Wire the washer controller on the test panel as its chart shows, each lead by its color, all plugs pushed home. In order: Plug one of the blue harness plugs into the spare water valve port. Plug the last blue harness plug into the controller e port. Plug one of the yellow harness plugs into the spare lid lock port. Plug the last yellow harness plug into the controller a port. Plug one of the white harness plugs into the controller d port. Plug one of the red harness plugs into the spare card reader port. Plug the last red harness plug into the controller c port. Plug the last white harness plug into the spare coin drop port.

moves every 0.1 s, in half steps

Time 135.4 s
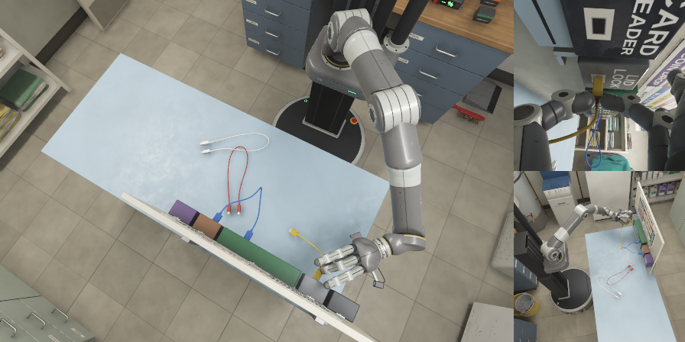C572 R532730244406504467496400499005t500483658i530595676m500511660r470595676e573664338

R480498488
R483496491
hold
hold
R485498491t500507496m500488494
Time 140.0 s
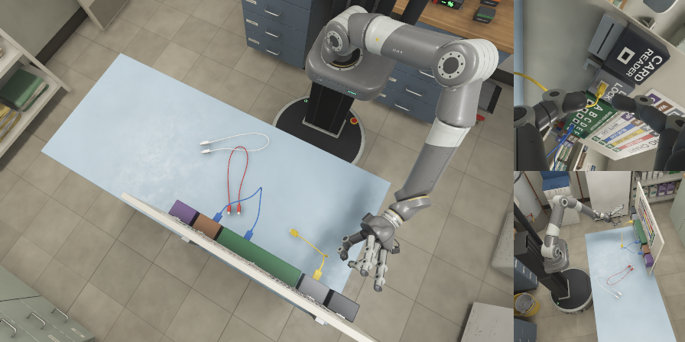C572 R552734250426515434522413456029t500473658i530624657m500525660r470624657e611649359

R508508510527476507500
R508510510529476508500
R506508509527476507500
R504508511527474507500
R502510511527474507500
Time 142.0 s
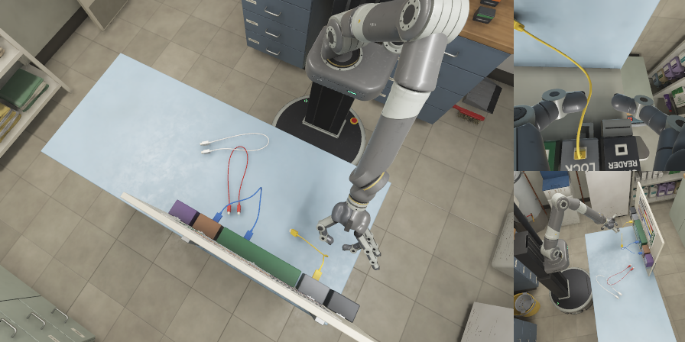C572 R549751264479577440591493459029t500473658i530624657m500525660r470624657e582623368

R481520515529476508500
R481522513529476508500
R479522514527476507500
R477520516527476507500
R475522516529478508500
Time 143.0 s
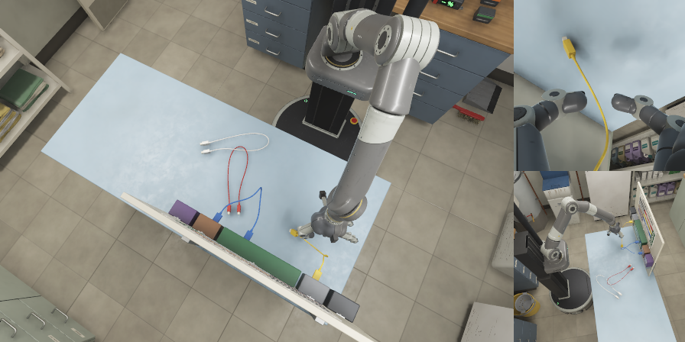C572 R536764274484597480598518509029t500473658i530624657m500525660r470624657e570630358

R468528516527476509500
R468528516527476509500
R465532514523480508500
R466536510517486505500
R475532505511492504500
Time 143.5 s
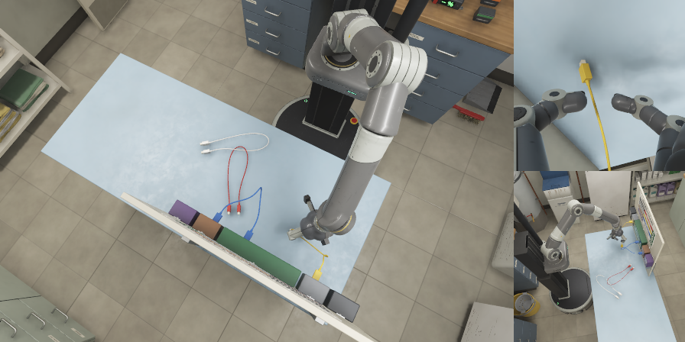C572 R526773278479598497593521531029t500473658i530624657m500525660r470624657e567639350

R482522501506496503500
R490512500
hold
hold
hold
R496508501498500498500
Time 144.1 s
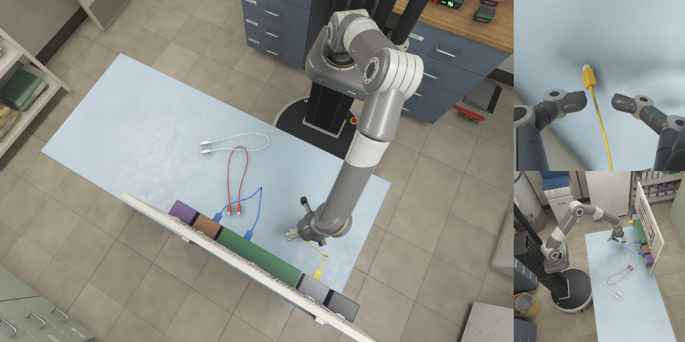C572 R525775278478598498592521532029t500473658i530624657m500525660r470624657e566642348

R490516500498502498500
R480526500496502497500
R476532497494502497500
R480528498494502497500
R486518499496502497500
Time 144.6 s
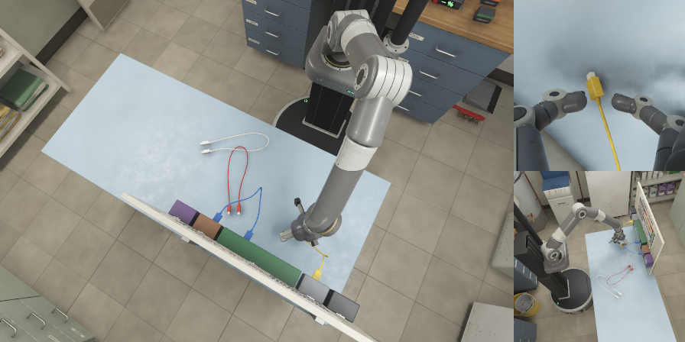C572 R520782277481598496593520530029t500473658i530624657m500525660r470624657e561646346

R494510501
hold
hold
hold
Rt500505500m500495500
R500498498
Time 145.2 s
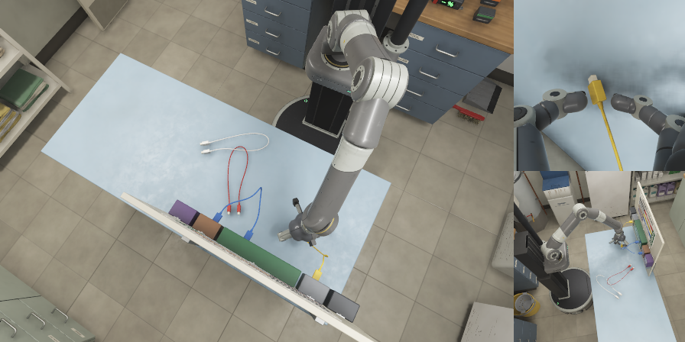C572 R519783277481598495594519529025t500474658i530624657m500523660r470624657e560646346

Rm500495500
Rt500503500m500495500
Rt500503500m500495500
Rt500503500m500495500
Rt500504500m500495500
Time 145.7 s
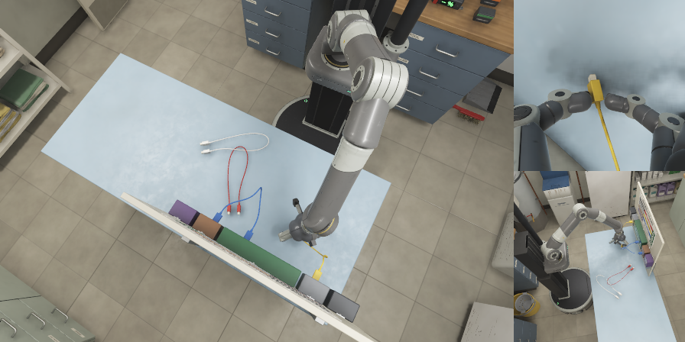C572 R519783277481598495594519529013t500479658i530624657m500516660r470624657e560646346

Rt500504499m500495500
Rt500504499m500495500
Rt500501498m500498498r500499501
Rt500503497i500496503m500494496r500495504
Rt500505496i500493506m500491494r500493506
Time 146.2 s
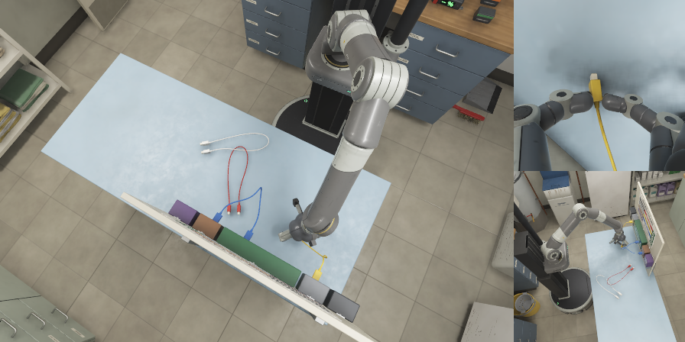C572 R519783277481598495594519529009t500481658i530622659m500513659r470622659e560646346

Ri500493506r500492506
Rt500506497i500492506r500492506
R500500500i500492506m500492497r500492506
Ri500492506r500492506
Rt500506497i500492505r500492505
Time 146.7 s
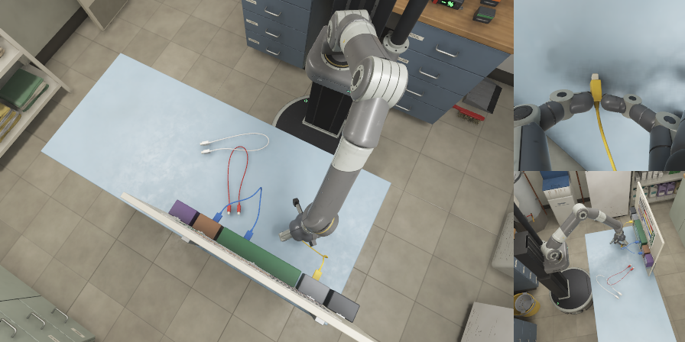C572 R520783277482598495594518530008t500481658i530615665m500512659r470615665e560646346

Ri500492505r500492505
Ri500492505r500492505
R496498499t500510495i500492505m500487493r500492505
R496490499t500513493i500492505m500482490r500492505
R496476499497498504500i500492505r500492505
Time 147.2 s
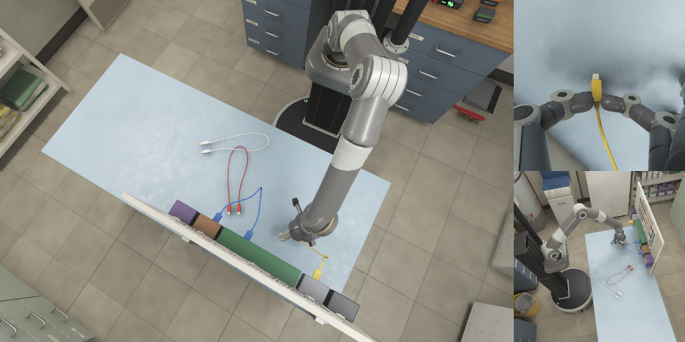C572 R519781277482598495594518530007t500481658i530606671m500511659r470606670e559645347

R498458498495494505500t500514492i500492505m500481489r500492504
R495440493491490506500i500492504m500481490r500493504
R490428490486484508500r500493504e509450536
R484424487482480509500r500495503e506444542
R483422484480476510500i500497501r500496502e497444546
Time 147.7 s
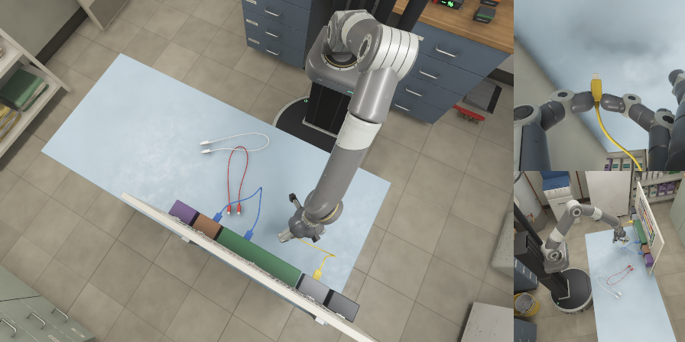C572 R517763274477595480587529540006t500482658i530597675m500511659r470596676e561633355

R485426483477474512500e491446549
R487430483477474512500e488452551
R487434483478474510500e485458548
R489438484478472510500
R490442486475472512500
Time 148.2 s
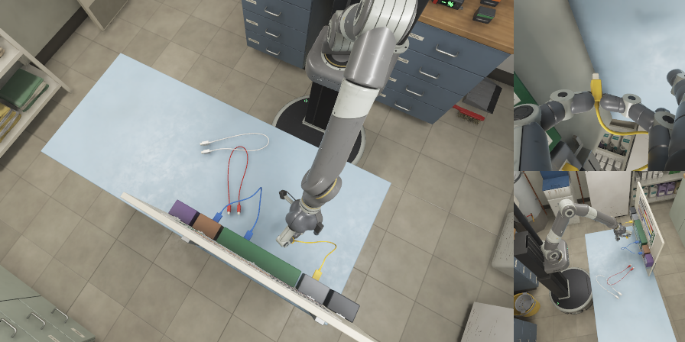C572 R513744269476586454571548552006t500482658i530595676m500511659r470595676e557621368

R494446487475472512500
R496450487478474510500
R494456487478474510500
R496460487476472510500
R500464490476472510500
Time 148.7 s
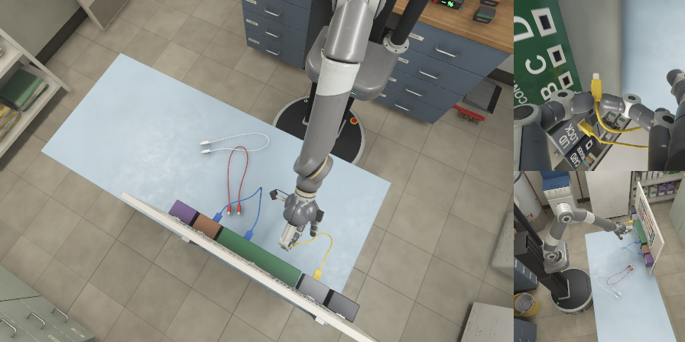C572 R512731265482571431550566555006t500482658i530595676m500511659r470595676e546614380

R502470492476472510500e448496529
R505476493476472510500e451502523
R507482495476472510500e450506519
R505484497476472510500e453510511
R508490500476472510500e454514505
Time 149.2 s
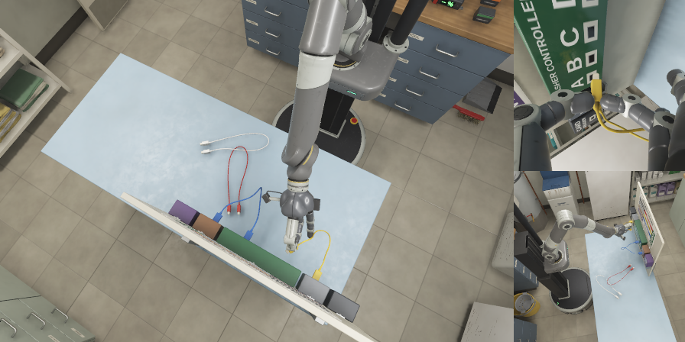C572 R514724263496552415528582549006t500482658i530595676m500511659r470595676e533614386

R510498502476472510500
R510502502476472510500
R509506504476472510500
R511514508475472512500
R510520510477472512500
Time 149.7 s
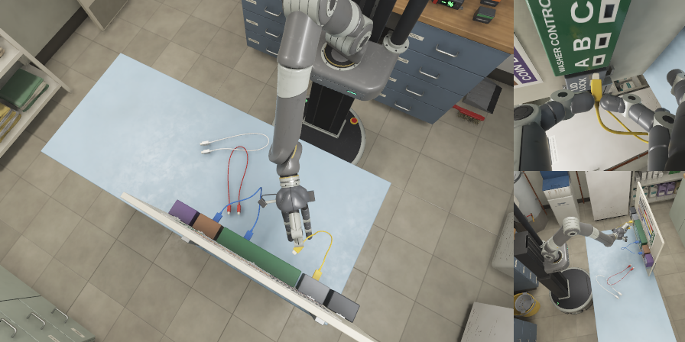C572 R517726264515533407507594534006t500482658i530595676m500511659r470595676e521621384

R509524508478474510500
R507526505478474508500
R502526498480478508500
R496522489485484505500
R493514482491488504500
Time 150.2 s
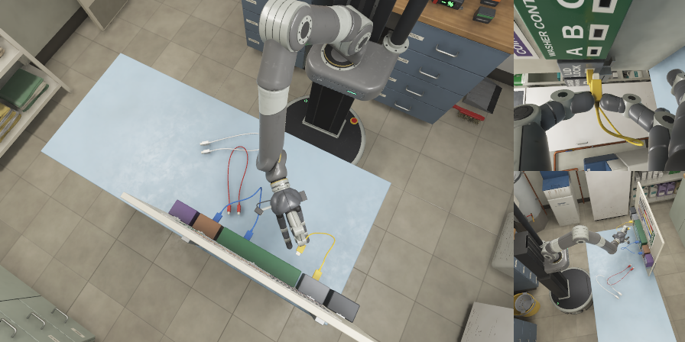C572 R519731263531518407495598518006t500482658i530595676m500511659r470595676e509634379

R491508482
R492502486498498500500
hold
hold
hold
R497500495500502502500
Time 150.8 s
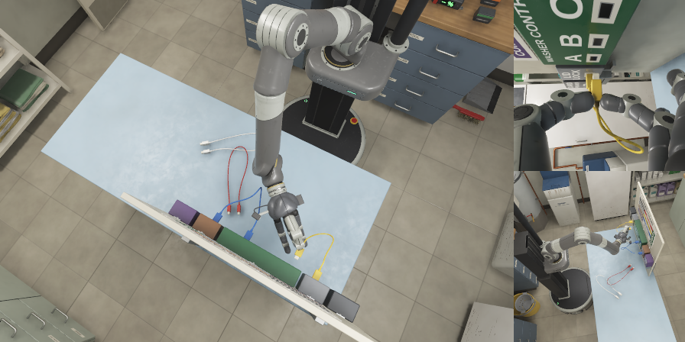C572 R517732261533517407494599516006t500482658i530595676m500511659r470595676e507637377

R494500487500506502500
R492500480498508502500
R490500478497508504500t500514491m500482490
R488500479
R489498484
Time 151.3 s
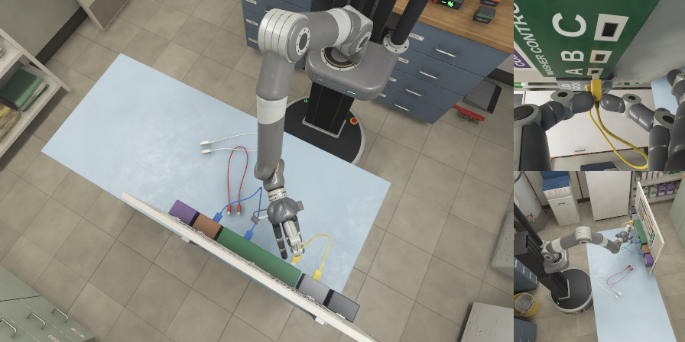C572 R515732256528517405493599515006t500482658i530595676m500511659r470595676e508638375

R490498486
R490500486
R487500483
R485500481e492510498
R485500481
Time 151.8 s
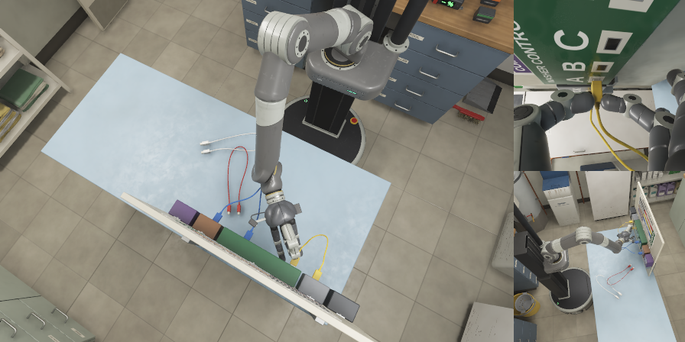C572 R513731254528516405493599515007t500482657i530595676m500512658r470595676e507640374

R485500481t500513493m500480489
hold
R491500484
hold
hold
Rt500507497m500489496
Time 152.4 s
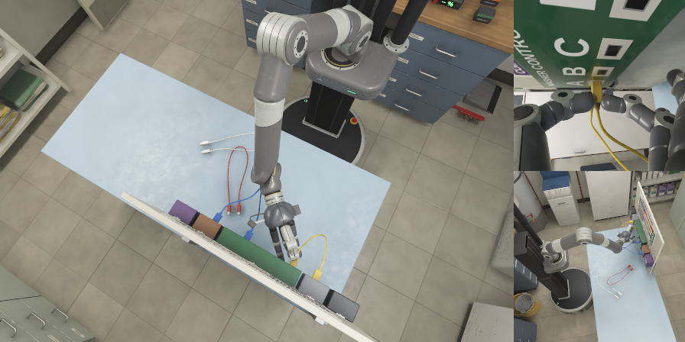C572 R513731253528516405493599515007t500482657i530595676m500512658r470595676e506640374

R492500488t500501500m500499500
Rt500498500m500501500
Rt500497500m500502500
Rt500496500m500503500
Rt500492500i500508496m500509500r500508496
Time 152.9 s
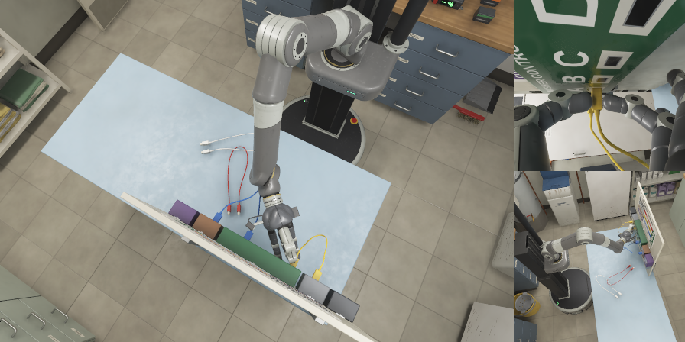C572 R511731252527517405493599515013t500479658i530595676m500515658r470595676e506640374

Rt500491500i500516491m500511501r500519490
Rt500495500i500517491r500520488
Ri500516490m500505501r500517489
Ri500513491r500511491
Ri500512491r500509492
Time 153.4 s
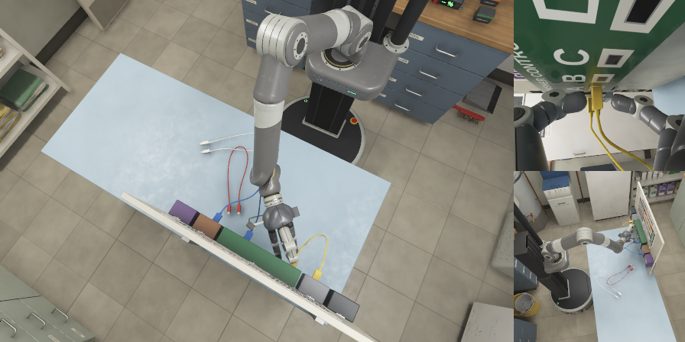C572 R512731252527517405493599515029t500473657i530618663m500525659r470619662e507640374

Rr500506495
R502500500i500505496
R504500503
R505500507
R504500509
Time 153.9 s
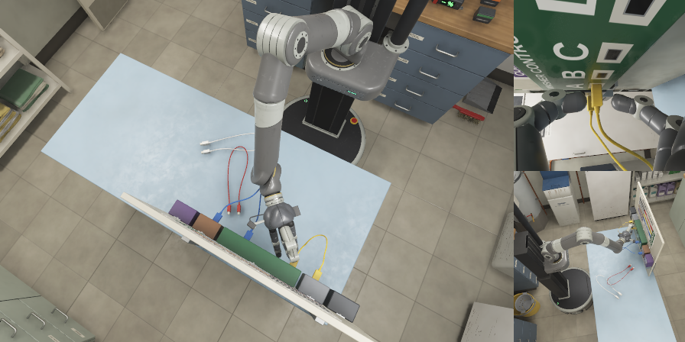C572 R512732253527517405493599515029t500473658i530625657m500525659r470624657e507640374

R505498517
R507494530
R507488546502500500500r500500499
R505482560506502499500
R500474573514504501500r500501499
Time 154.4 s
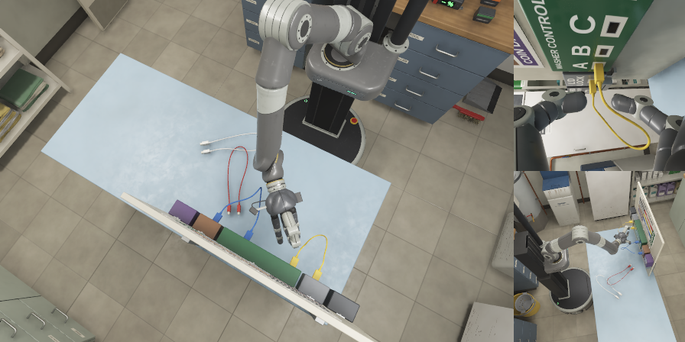C572 R514729265526520406493598519029t500473658i530625657m500525660r470621660e509633380

R495466580524506503500r500505496
R492462586532506504500r500505496
R489462590536506505500r500503497
R482466592537508507500
R480470592537506509500
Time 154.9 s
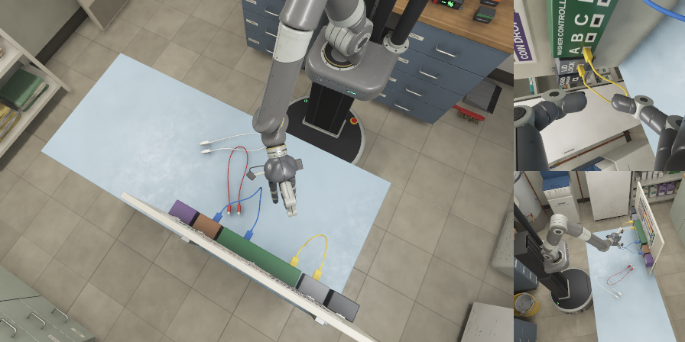C572 R510720289518549414491587548029t500473658i530625657m500525660r470623659e529611399

R480476594537506511500r500503497
R476482595538504513500
R471490596538504515500
R466496595537504517500
R462504593535502519500r500503497
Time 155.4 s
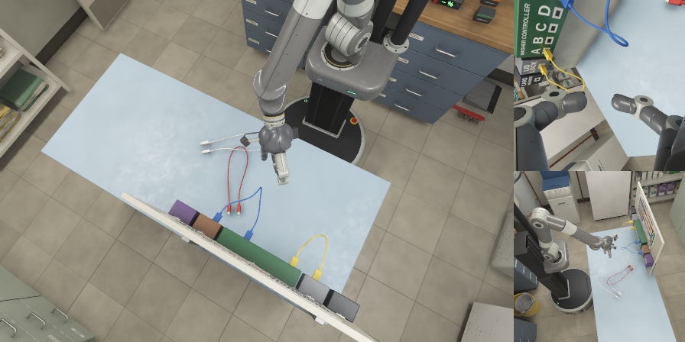C572 R503717316506575435483565574029t500473658i530625657m500525660r470623659e549601415

R456512591535502521500
R453520589534502523500
R447528584532502524500
R442536579529502528500
R439542572527502530500
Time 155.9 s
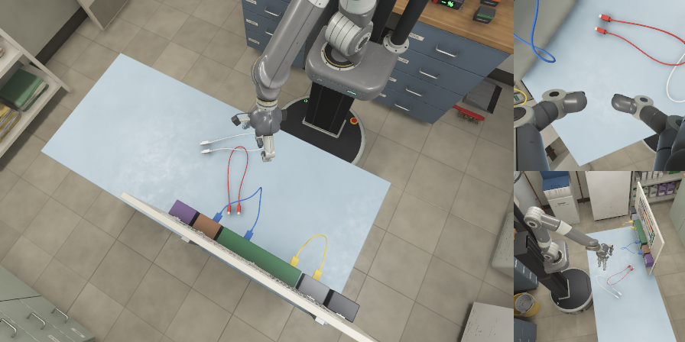C572 R489725340486590458473537589029t500473658i530625657m500525660r470622659e555599421

R449536555522502525500
R470522531513502515500
R485512513506500509500
R490508508505500507500
R488508508503502505500
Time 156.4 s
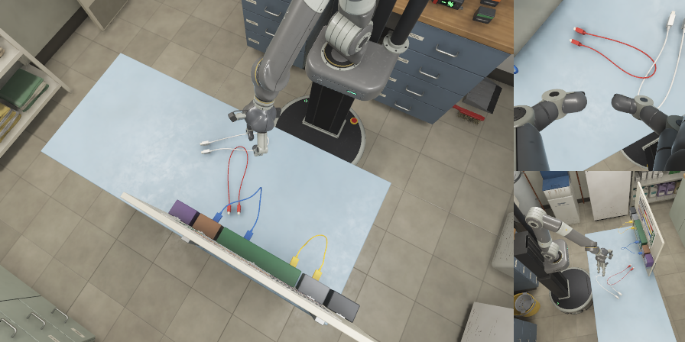C572 R482730347476591466470526592029t500473658i530625657m500525660r470622659e553600420

R489508506503502505500
R490508508503500505500
R493508507503500505500
R493508507503500505500
R490508508503500505500
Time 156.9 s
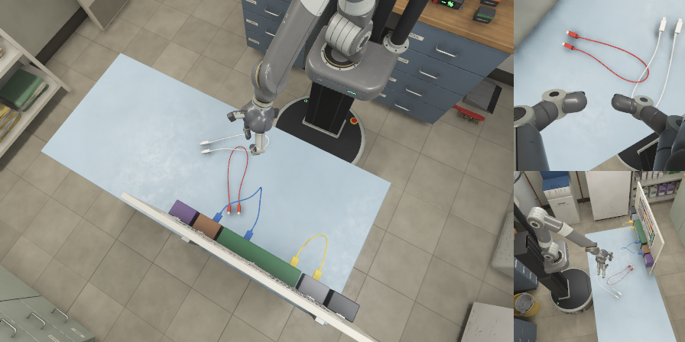C572 R480732349472591469469522592029t500473658i530625657m500525660r470622659e552600418

R490508508503502505500
R490508508503502505500
R491508506503500505500
R490508508503500505500
R486510510503500507500
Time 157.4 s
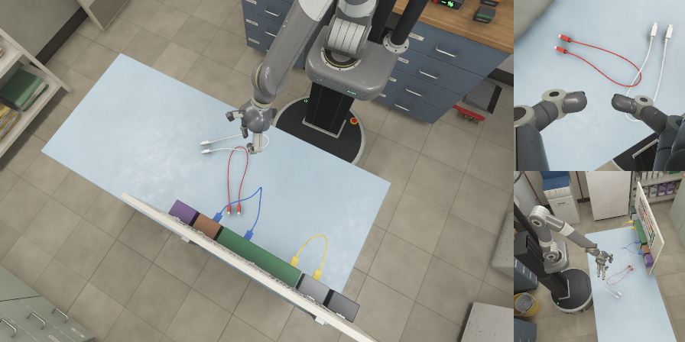C572 R477734352468590471469518593029t500473658i530625657m500525660r470622659e552600414

R470528519505502515500
R451548531512504525500
R438562535513504529500
R430568534512504533500e454538408
R426576535511506537500e432550408
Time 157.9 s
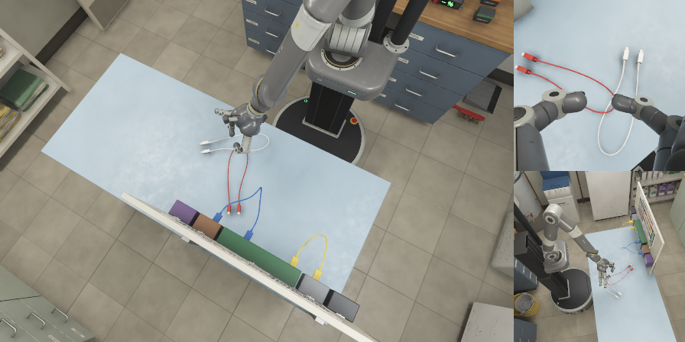C572 R461749360446582481469501595029t500473658i530625657m500525660r470622659e547606396

R427580533509508536500e416564409
R432582526507508536500e404578415
R435580520505508536500e399590424
R440576515504508531500e402596437
R449572511501506525500e419596442
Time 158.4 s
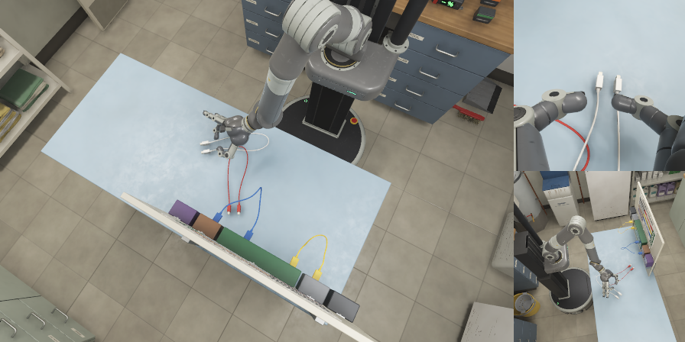C572 R442770366423563491477486596029t500473658i530625657m500525660r470622659e522627375

R462560507501504516500
R475540501500502508500
R488522500499502504500
R496510501
hold
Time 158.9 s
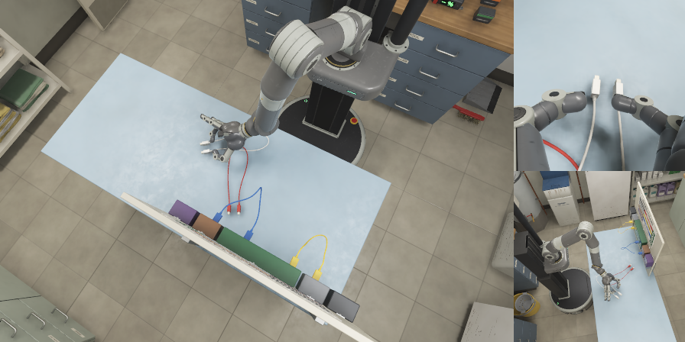C572 R437777366419559492480485597029t500473658i530625657m500525660r470622659e514640367

hold
hold
R498504500
R494510499
R488520498e480518500
R484526497e453520524
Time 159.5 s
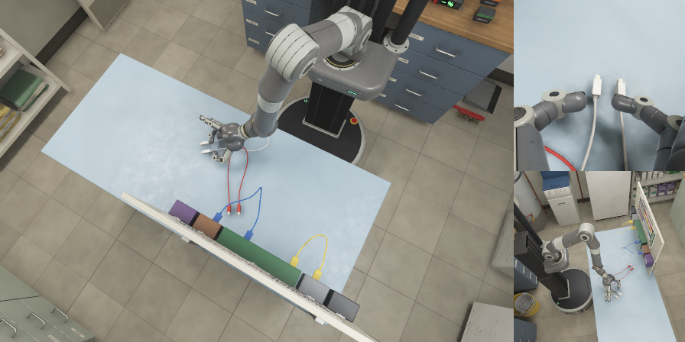C572 R436781366419559492480485597029t500473658i530625657m500525660r470622659e512643367

R484526497e447520533
R490516498e468512520
Re491504506
hold
R500500502
